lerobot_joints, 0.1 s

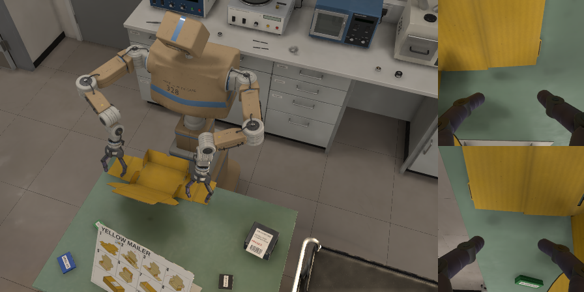R joints 92 28 -97 94 -73 -21 64, 507 -218 923, 40 -1 -92, 1 100 0, 67, tips 0 -42 146, 0 42 147. L joints 92 28 -96 93 -74 -22 63, 508 212 923, 41 0 -91, 0 100 0, 66, tips 0 41 146, 0 -41 147. Torso joints 517. Base. Camera 1348 584 2506, -58 -19 -79, -32 95 1
{"right_j1.pos": 92.2, "right_j2.pos": 28.5, "right_j3.pos": -96.9, "right_j4.pos": 93.7, "right_j5.pos": -73.4, "right_j6.pos": -21.2, "right_j7.pos": 63.7, "right_grip.pos": 53, "right_thumb_x.pos": 0.0, "right_thumb_y.pos": -41.7, "right_thumb_z.pos": 146.2, "right_index_x.pos": 0.0, "right_index_y.pos": 41.7, "right_index_z.pos": 146.7, "left_j1.pos": 91.7, "left_j2.pos": 27.9, "left_j3.pos": -96.1, "left_j4.pos": 93.4, "left_j5.pos": -73.6, "left_j6.pos": -21.7, "left_j7.pos": 63.4, "left_grip.pos": 52, "left_thumb_x.pos": 0.0, "left_thumb_y.pos": 41.1, "left_thumb_z.pos": 146.2, "left_index_x.pos": 0.0, "left_index_y.pos": -41.1, "left_index_z.pos": 147.0, "t1.pos": 516.6, "forward.pos": 0.0, "left.pos": 0.0, "turn_left.pos": 0.0}

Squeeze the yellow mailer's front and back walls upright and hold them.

{"right_j1.pos": 94.5, "right_j2.pos": 28.1, "right_j3.pos": -98.5, "right_j4.pos": 94.4, "right_j5.pos": -72.7, "right_j6.pos": -18.0, "right_j7.pos": 61.0, "right_grip.pos": 53, "right_thumb_x.pos": 0.0, "right_thumb_y.pos": -42.3, "right_thumb_z.pos": 146.3, "right_index_x.pos": 0.0, "right_index_y.pos": 41.3, "right_index_z.pos": 146.6, "left_j1.pos": 91.4, "left_j2.pos": 29.1, "left_j3.pos": -96.0, "left_j4.pos": 94.3, "left_j5.pos": -72.2, "left_j6.pos": -20.8, "left_j7.pos": 60.0, "left_grip.pos": 74, "left_thumb_x.pos": 0.0, "left_thumb_y.pos": 60.1, "left_thumb_z.pos": 146.2, "left_index_x.pos": 0.0, "left_index_y.pos": -60.1, "left_index_z.pos": 147.0, "t1.pos": 517.4, "forward.pos": 0.0, "left.pos": 0.0, "turn_left.pos": 0.0}
